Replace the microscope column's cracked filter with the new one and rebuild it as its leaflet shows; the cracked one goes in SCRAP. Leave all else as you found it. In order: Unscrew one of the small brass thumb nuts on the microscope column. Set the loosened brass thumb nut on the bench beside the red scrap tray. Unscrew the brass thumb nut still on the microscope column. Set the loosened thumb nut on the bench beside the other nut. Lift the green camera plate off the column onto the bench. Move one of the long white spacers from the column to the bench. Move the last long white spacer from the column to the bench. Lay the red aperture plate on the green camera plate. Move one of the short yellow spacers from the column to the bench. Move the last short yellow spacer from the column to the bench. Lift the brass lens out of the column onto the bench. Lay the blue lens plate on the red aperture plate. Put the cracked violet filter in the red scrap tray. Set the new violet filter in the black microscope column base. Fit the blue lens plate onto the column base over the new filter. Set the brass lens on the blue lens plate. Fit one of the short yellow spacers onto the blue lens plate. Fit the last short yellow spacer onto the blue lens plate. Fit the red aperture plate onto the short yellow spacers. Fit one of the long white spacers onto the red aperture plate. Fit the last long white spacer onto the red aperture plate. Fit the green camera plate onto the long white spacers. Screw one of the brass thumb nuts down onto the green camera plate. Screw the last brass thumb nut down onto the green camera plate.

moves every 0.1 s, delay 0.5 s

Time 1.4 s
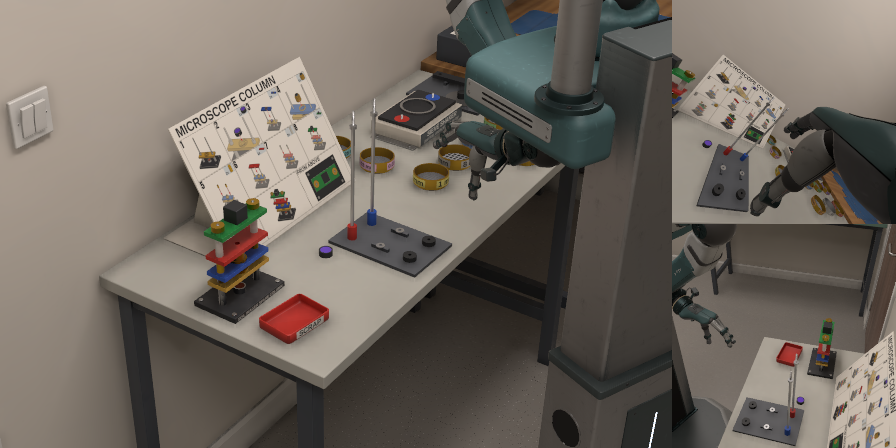C532 R549739683472588538455453576096t515488623i521606624m504606625e546643696

hold
B496500504
B485500515
B470499530
B457498544
B446497554
R501499498 B439497560
R500500500 B437497562
B440497561
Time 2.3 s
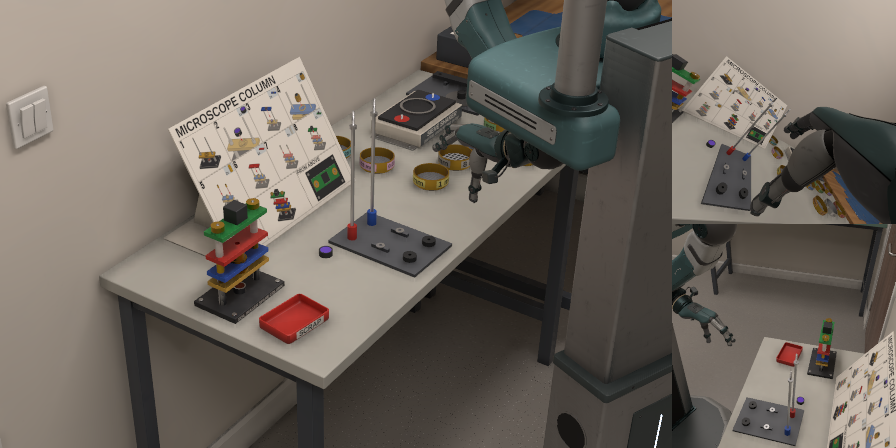C532 R549740677471589536452454574096t515488623i521606624m504606625e545643689

B446497556
B455498546
B468499531
B483499516
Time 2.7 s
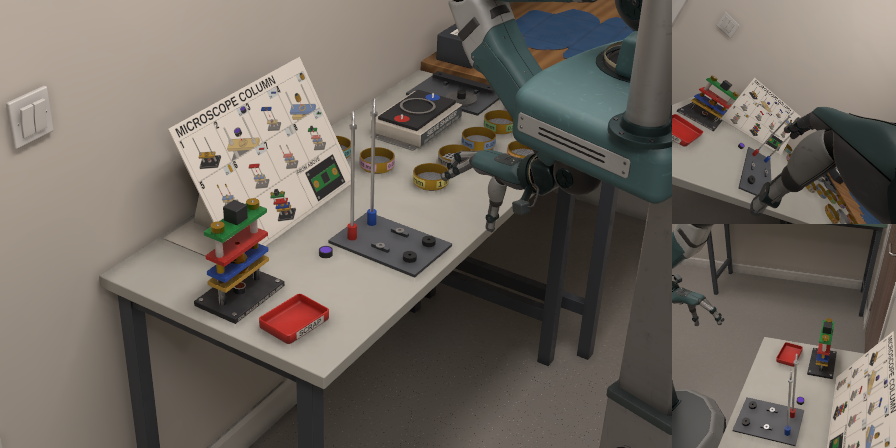C532 R554739648465588531440453565096t515488623i521606624m504606625e548643660

R499501502 B498499509
B511500515
B522500530
B532501546
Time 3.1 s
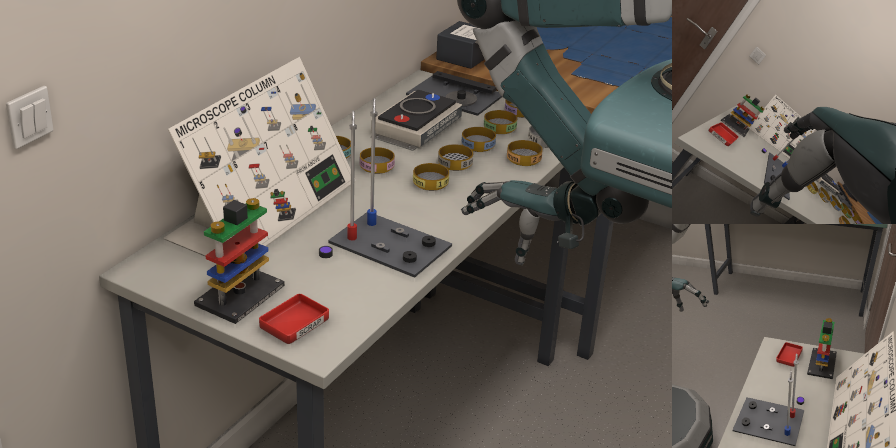C532 R561739625461588526432453556096t515488623i521606624m504606625e553643637

B541502558
R498500500 B549503569
B554503574
B556504578
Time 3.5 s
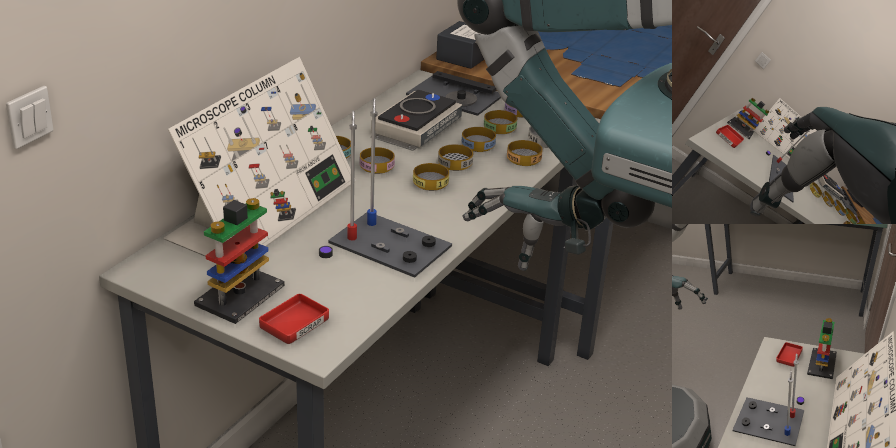C532 R556739624460588524429453553096t515488623i521606624m504606625e548644635

B556504579
B554504576
B550503568
B543503559
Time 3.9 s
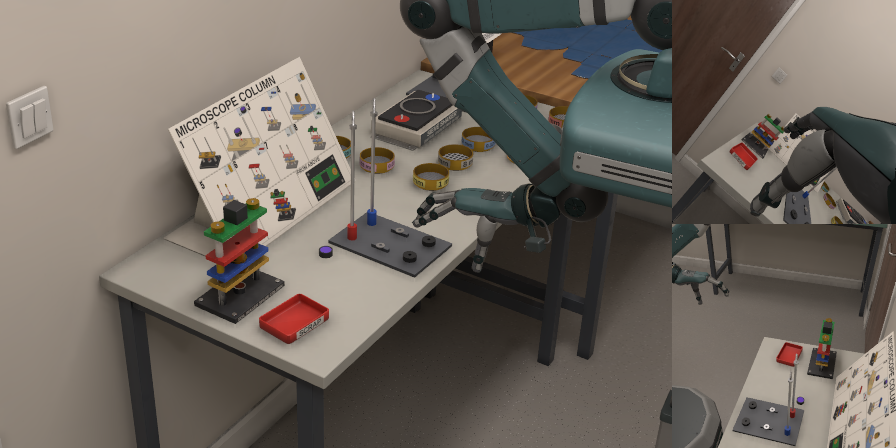C532 R533739620456588517421453540096t515488623i521606624m504606625e523643629

B535502548
B525501534
B514501517
hold
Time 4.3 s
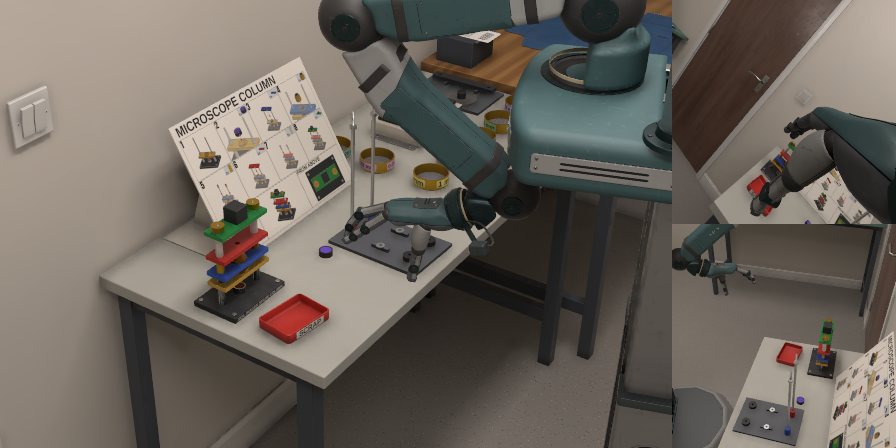C532 R507739610454588507414453522096t515488623i521606624m504606625e495643616

R502499501
hold
hold
R499501500
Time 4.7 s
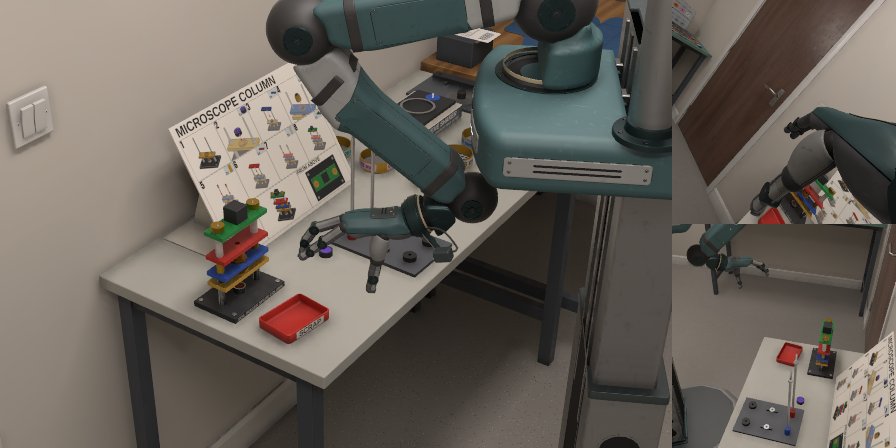C532 R494740602453588502412454512096t515488623i521606624m504606625e482643608

hold
hold
hold
hold
